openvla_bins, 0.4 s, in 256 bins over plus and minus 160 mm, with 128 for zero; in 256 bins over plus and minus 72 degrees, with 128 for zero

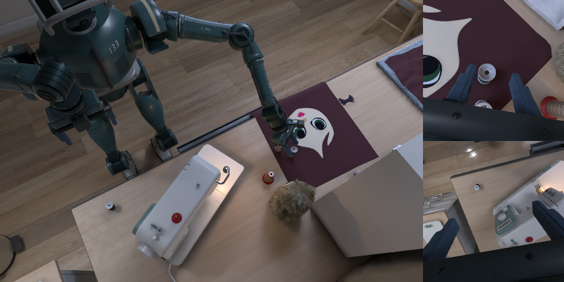R -309 -29 762, -3 41 91, 87 -43 22, 110. L 336 26 1237, 53 62 58, -51 78 -38, 50. Camera 1208, 3 -41 -91

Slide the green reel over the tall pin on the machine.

128 128 128 128 128 128 255 134 126 135 128 128 128 107
